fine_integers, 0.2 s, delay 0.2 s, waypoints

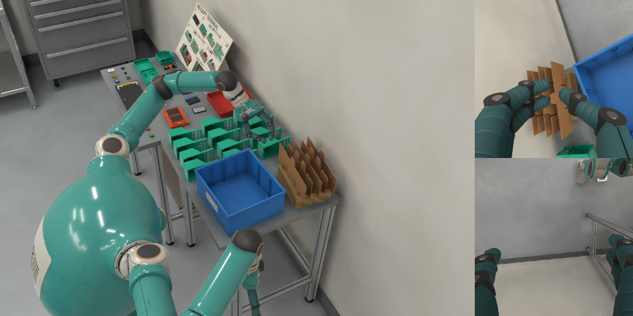R 299 -381 1043, -1 0 -100, 0 100 0, 126, tips 0 -75 146, 12 74 147, -12 74 147. L 584 107 1107, 41 -52 -75, -77 24 -59, 10, tips 0 15 146, 12 -13 147, -12 -13 147. Base. Camera 24 -984 2201, 27 66 -70, 92 -38 0
29901,-38100,104281,36,-31351,-53,12610,0,-7490,14558,1151,7365,14673,-1151,7365,14673,58358,10739,110724,-15578,24216,-10857,1014,0,1456,14581,1151,-1267,14672,-1151,-1269,14672,0,0,0

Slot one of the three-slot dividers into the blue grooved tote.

29910,-38041,104283,6,-31432,-6,12610,0,-7487,14559,1152,7360,14675,-1151,7360,14675,58671,10291,108099,-18610,24314,-8116,1029,0,1477,14589,1152,-1291,14681,-1151,-1291,14681,-1,1,0
